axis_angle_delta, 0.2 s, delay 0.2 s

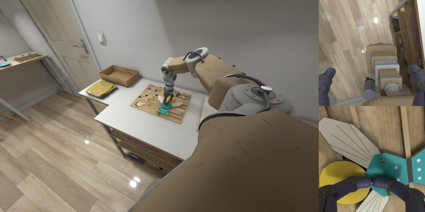R 403 -564 16, 0 0 -100, 0 100 0, 0, tips 0 -8 129, 0 8 130. L 384 142 410, 0 0 -100, 0 -100 0, 126, tips 0 75 146, 0 -74 147. Base. Head -50 45. Camera 73 -65 586, 45 -54 -71, -77 -64 0

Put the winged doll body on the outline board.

right position: -1.0 -0.6 2.2; rotation: -0.99 -0.09 -0.06 0.1; gripper: 0.0; thumb: 0.0 1.6 -1.1; index: 0.0 -2.4 -1.8
left position: 0.0 0.0 0.0; rotation: -0.73 -0.68 0.08 0.1
head: 0.2 0.0
